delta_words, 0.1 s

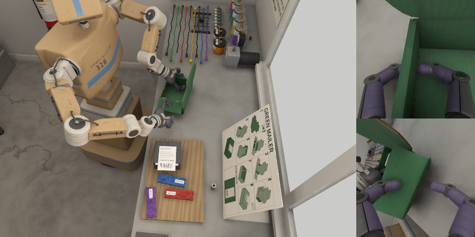R -16 1037 710, 47 54 70, 17 72 -67, 49, tips 0 -33 131, 0 33 132. L 63 1097 930, 75 65 -5, -14 8 -99, 5, tips 0 10 127, 0 -12 131. Base. Camera 1101, 1 84 54, 100 -2 0

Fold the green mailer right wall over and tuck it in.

R right 7 away 21 tipaway 0 open 2t500500501i500501500 L left 2 down 9 near 2 tipright 2 close 5t500498500i500511493 B500500500
